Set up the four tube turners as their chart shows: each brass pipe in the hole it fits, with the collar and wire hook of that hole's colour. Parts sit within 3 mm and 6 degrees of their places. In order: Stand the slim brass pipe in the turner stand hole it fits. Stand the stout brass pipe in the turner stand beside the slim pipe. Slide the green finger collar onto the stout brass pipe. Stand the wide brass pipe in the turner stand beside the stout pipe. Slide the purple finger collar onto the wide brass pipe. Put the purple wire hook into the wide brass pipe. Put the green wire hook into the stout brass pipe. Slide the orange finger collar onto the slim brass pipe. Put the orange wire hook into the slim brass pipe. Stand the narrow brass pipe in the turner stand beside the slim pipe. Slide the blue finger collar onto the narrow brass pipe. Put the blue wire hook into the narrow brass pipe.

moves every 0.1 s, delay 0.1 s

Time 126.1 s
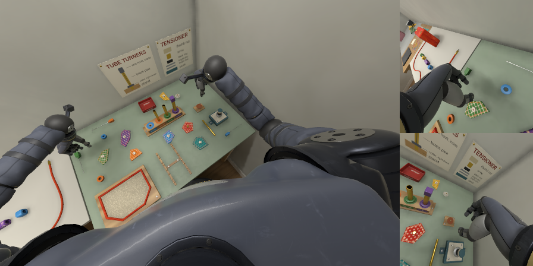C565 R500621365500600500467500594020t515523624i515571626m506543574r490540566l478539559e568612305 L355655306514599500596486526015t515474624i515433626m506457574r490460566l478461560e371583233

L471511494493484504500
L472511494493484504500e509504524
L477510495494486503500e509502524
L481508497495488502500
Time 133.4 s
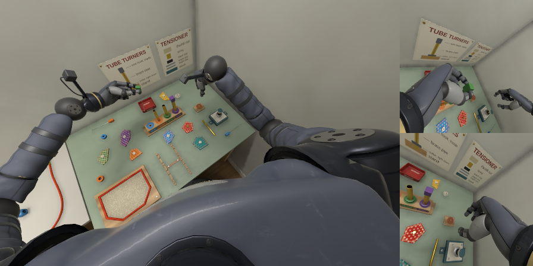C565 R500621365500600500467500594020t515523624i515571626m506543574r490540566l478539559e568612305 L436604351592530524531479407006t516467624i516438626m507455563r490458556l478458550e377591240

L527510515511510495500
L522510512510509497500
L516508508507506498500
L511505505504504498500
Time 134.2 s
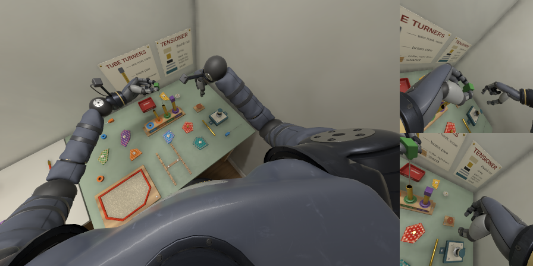C565 R500621365500600500467500594020t515523624i515571626m506543574r490540566l478539559e568612305 L451609359598517511511496401006t516467624i516438626m507455563r490458556l478458550e395606250

L499502498
L499504498502500499500
L498506497502500498500
L498510498
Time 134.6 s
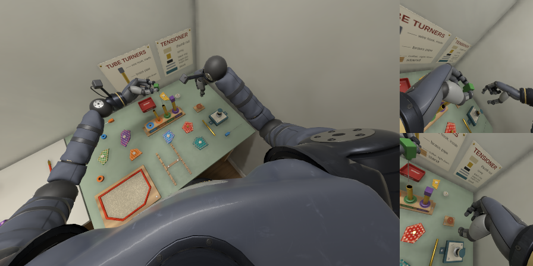C565 R500621365500600500467500594020t515523624i515571626m506543574r490540566l478539559e568612305 L451609358598517511511498401006t516468624i516439626m507455563r490457556l478458550e396607250

L499514499501500499500
L500521500501500500500
L501529500
L500532500
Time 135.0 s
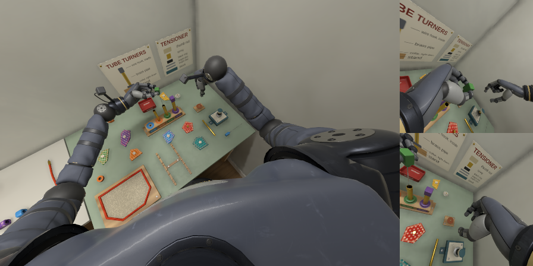C565 R500621365500600500467500594020t515523624i515571626m506543574r490540566l478539559e568612305 L450616358598515511511499401006t516468624i516439626m507455563r490457556l478458550e399610249

L500533500
L500526499
L500517500
L500508500
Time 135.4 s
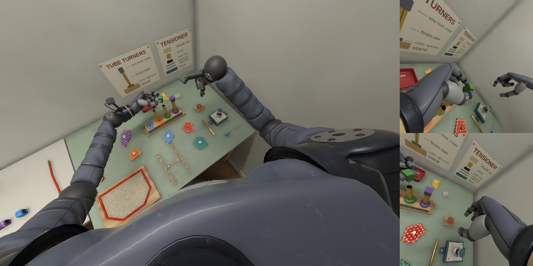C565 R500621365500600500467500594020t515523624i515571626m506543574r490540566l478539559e568612305 L450629357598515511511499401006t516468624i516439626m507455563r490457556l478458550e406614249

hold
hold
L500502500
L500505500
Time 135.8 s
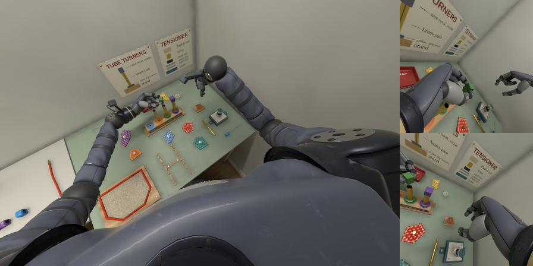C565 R500621365500600500467500594020t515523624i515571626m506543574r490540566l478539559e568612305 L450631357598515511511499401006t516468624i516439626m507455563r490457556l478458550e407615249

L500509500
L501512500
L500512500e502500502
L500510500t501491498i501509498
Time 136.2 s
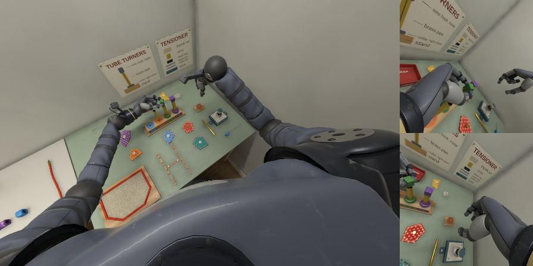C565 R500621365500600500467500594020t515523624i515571626m506543574r490540566l478539559e568612305 L450635357598515511511499401006t516468624i516439626m507455563r490457556l478458550e409615250

L499507500t500497499i500503499
L500504500t500501500i500499500
L500502500t500502500i500498500
Lt500503500i500497500
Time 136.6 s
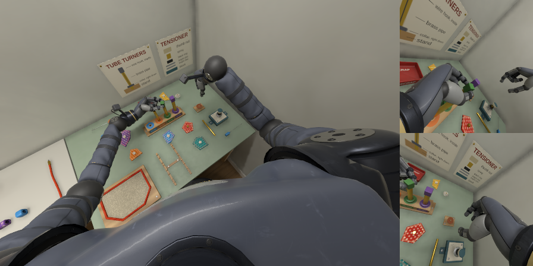C565 R500621365500600500467500594020t515523624i515571626m506543574r490540566l478539559e568612305 L450638358598515511511499401008t516469624i516437626m507455563r490457556l478458550e409615251

Lt500504500i500496500
Lt500506500i500494500m500502503r500502504l500502504
Lt499504500m500501507r500501503l500501503
Li499498500m500502508r500502507l501502506
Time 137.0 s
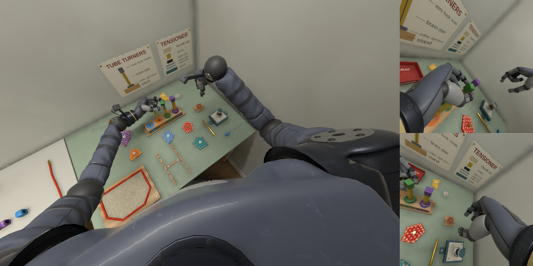C565 R500621365500600500467500594020t515523624i515571626m506543574r490540566l478539559e568612305 L450638358598515511511499401015t516474624i516432626m507456565r490458558l478459552e409615251

Lt499501500m500500506r500500504l501501503
L497498499m500500505r500500504l500500502
L493497498m500500502r500500502l500500502
L488496494499499502500m500499502r500500502
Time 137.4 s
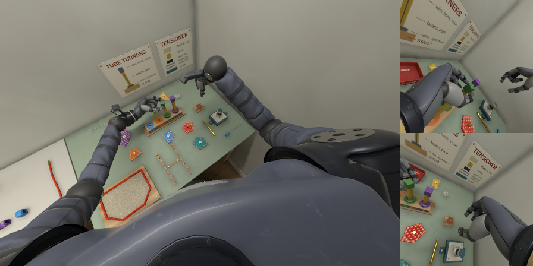C565 R500621365500600500467500594020t515523624i515571626m506543574r490540566l478539559e568612305 L449638357598515511511499401017t515475624i515430626m507457573r490459563l478460556e409615251

L483497488499498503500t500502500i500498500r500500502
L477499481498497505500t500505500i500496500l501500502
L472501474497496507500r500501501
L469505467496495509500r500501501
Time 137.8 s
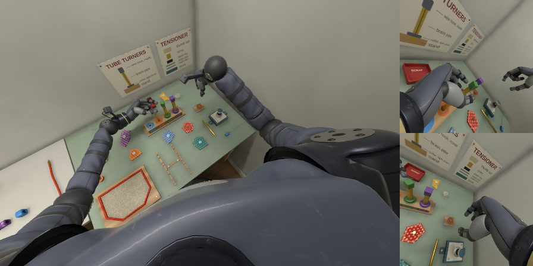C565 R500621365500600500467500594020t515523624i515571626m506543574r490540566l478539559e568612305 L441637351597521514515497401021t515478624i515428626m507456574r490459565l478461559e403615244

L469509462496494511500
L469511459495494512500e470482455
L469511458495494512500e470477456
L468511458495494513500
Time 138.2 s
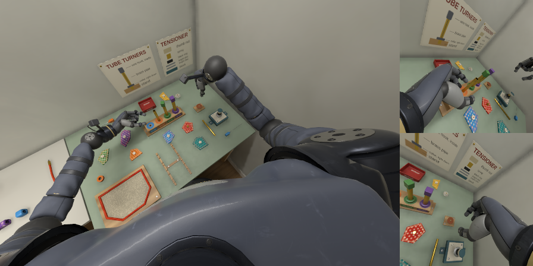C565 R500621365500600500467500594020t515523624i515571626m506543574r490540566l478539559e568612305 L427642335590538521525494403024t515480624i515427626m507456574r490460566l479461559e391610226

L469512458495493513500
L469512459495493512500
L469512459495494512500
L469512459495494513500
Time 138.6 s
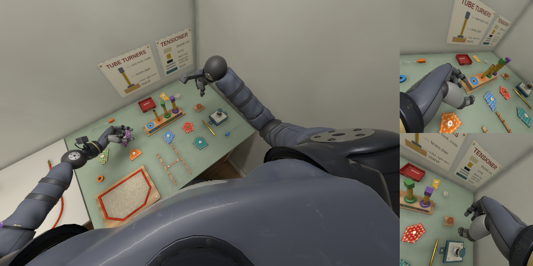C565 R500621365500600500467500594020t515523624i515571626m506543574r490540566l478539559e568612305 L413647317579556526536493407024t515480624i515427626m507456574r490460566l479461559e380597208

L470512459495493513500
L471511461495494512500
L472511463495494511500
L475511465495494510500e492469487
